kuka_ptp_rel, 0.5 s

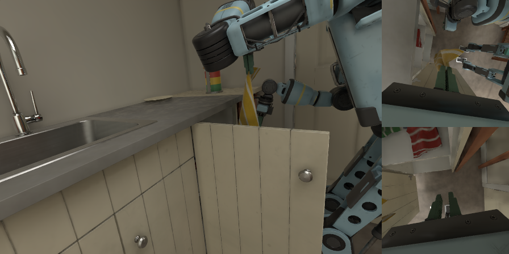R joints 15 2 -15 114 -1 -95 10, 395 -170 753, 26 3 -97, 9 -100 -1, 17. L joints 89 21 -63 119 83 -104 0, 366 25 1041, 0 -21 -98, -100 4 -1, 3. Torso joints 469. Base. Camera 104 834 1064, 56 -78 -26, -83 -55 -12

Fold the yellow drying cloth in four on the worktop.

L: GRIP(5.8)
